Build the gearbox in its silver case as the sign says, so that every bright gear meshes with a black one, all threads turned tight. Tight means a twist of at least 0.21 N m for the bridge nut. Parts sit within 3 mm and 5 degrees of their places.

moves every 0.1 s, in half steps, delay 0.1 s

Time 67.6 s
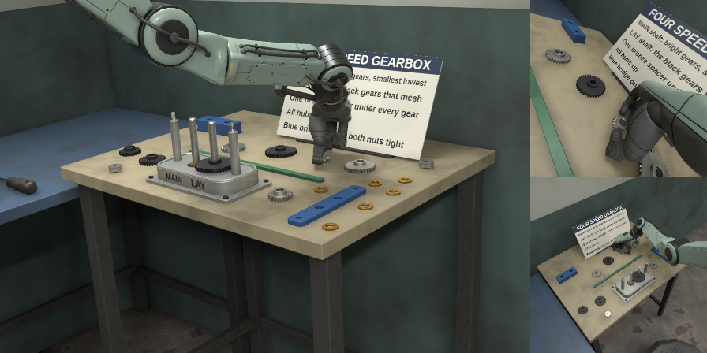C518 R522619637488599502521500598020t522529628i523584631m508552589r487548579e454537567

hold
Rt500503500i500496499
Rt500507500i501492499
Rt500510500i501493500
R500500500t500505500i500499500
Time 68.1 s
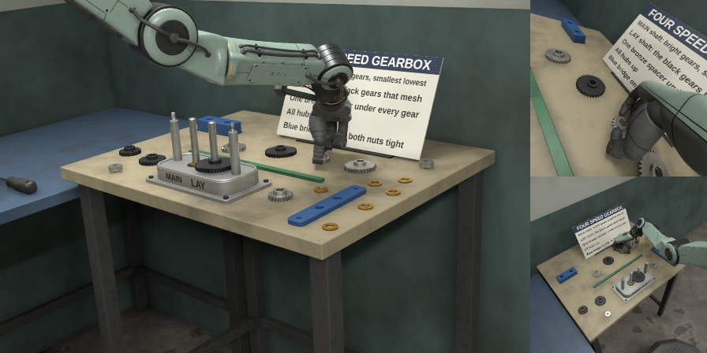C518 R522619637488599502521500598016t522531629i523581631m508552589r487548579e454538567

Rt501501498i501496498m500500499r500500499
Rt501505496i502491495m500500496r500500496
Rt501508496i502488495
Rm500500496r500500496
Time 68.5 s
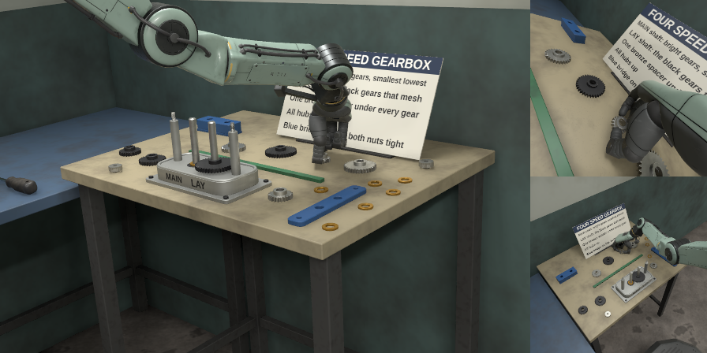C518 R522619637488599502521500598016t523532629i523580630m508552586r487548577e454538567

Rt500511496i502488495m500500496r500500497
Rm500500496r500500497
Rm500500496r500501497
hold
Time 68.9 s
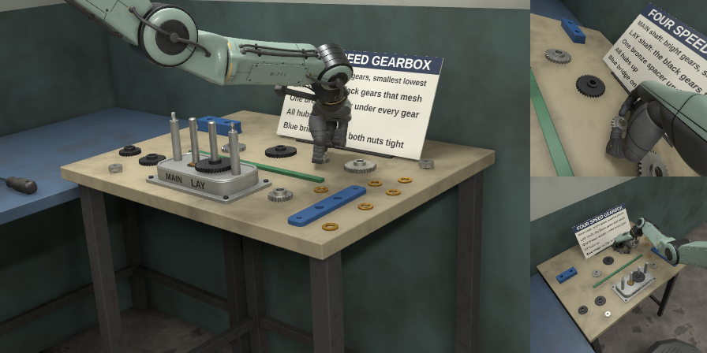C518 R522619637488599502521500598016t523531629i523580631m508552581r487548573e454537567

Rm500500496r500501497
R500500500
R500498500m500501498r500501497
R500494500
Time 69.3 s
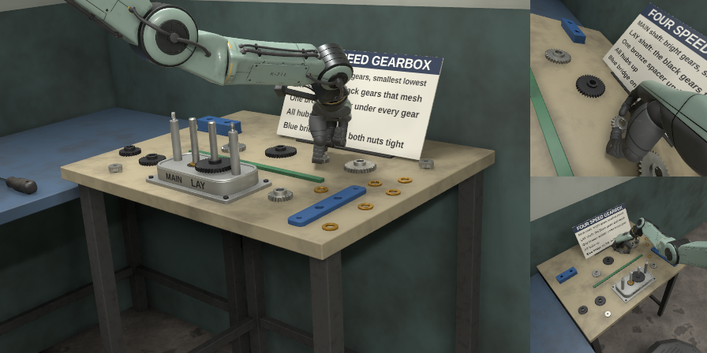C518 R522619637488599502521500598016t523531629i523580631m508552577r487550569e454538567

R500488500m500502499r500502498
R500476500
R496464498
R493452491
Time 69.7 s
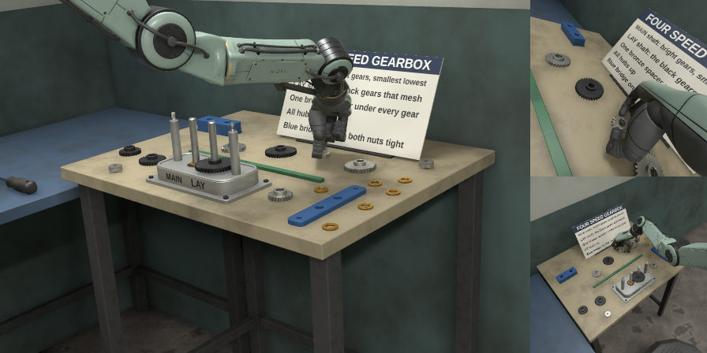C518 R522615637488599502521500598017t523531629i523580631m508554576r487552567e453539567

R485440484
R480434480
R470436477
R458442476500500502500
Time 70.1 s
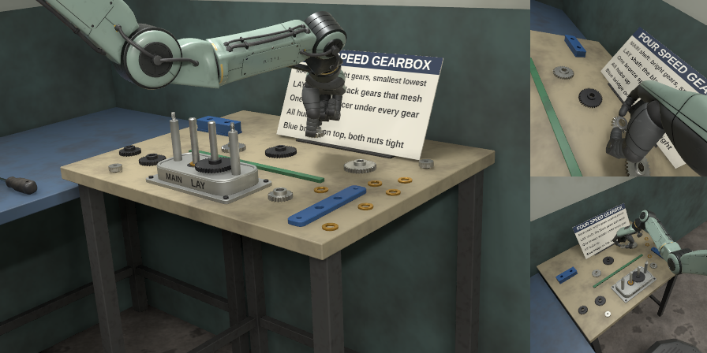C518 R517600633489599503522500598017t523531629i523580631m508554576r487552567e445547562

R450448475500502502500
R436458478
R420468478500502502500
R410474477
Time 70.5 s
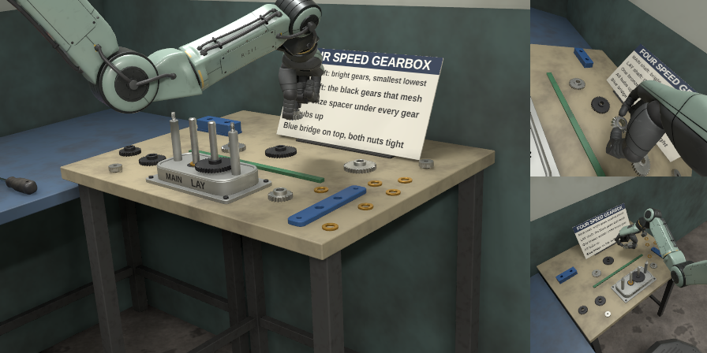C518 R505591628489599503523499597017t523531629i523580630m508554576r487552567e437554558

R402474476498502502500
R396474476498504502500
R396474476
R396472476500502502500
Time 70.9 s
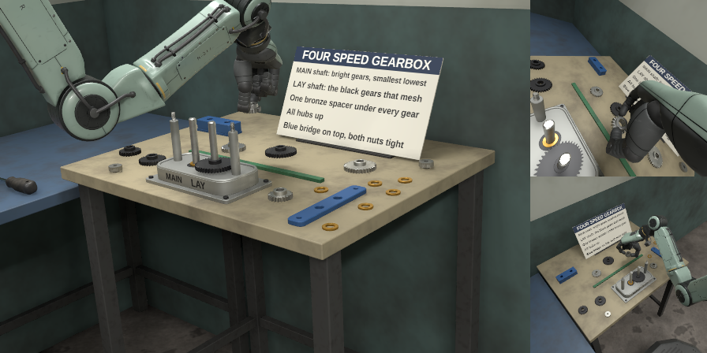C518 R484585623490599503526500597017t523531629i523580630m508554576r487552567e421563552

R396472478500502502500
R404478478500502502500
R418486480500502502500
R443502486
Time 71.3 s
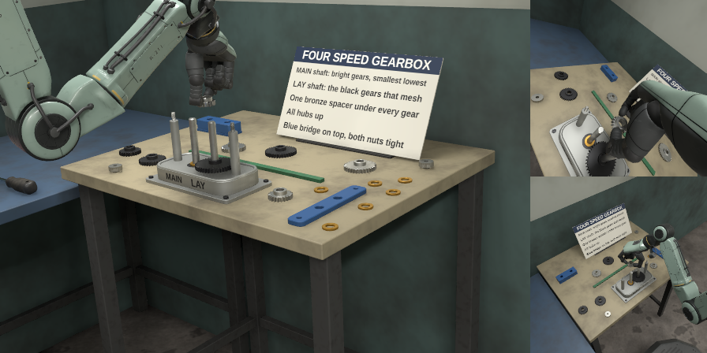C518 R462579618491599504528499596017t523531629i523580630m508554576r487552567e405568545

R474522495
R496526502
hold
R500502500500500502500
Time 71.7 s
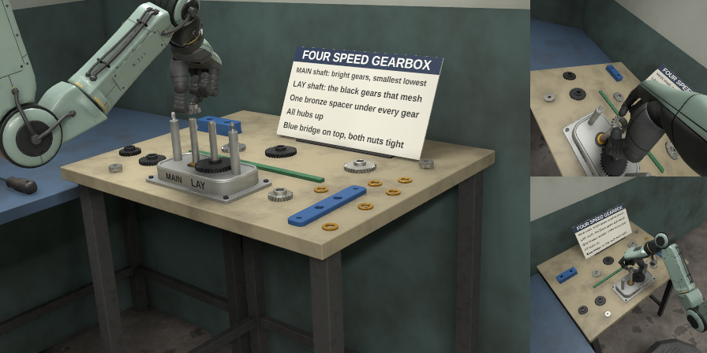C518 R457583617490599503528500596017t523531629i523580630m508554576r487552567e398569541

hold
hold
R500504500
R500514500
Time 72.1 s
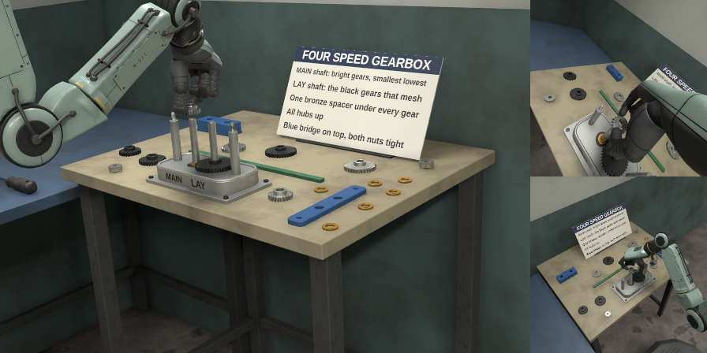C518 R457583617489599503528500596017t523531629i523580630m508554576r487552567e399569541

R500520500
R500522500
R500528500
R500540500
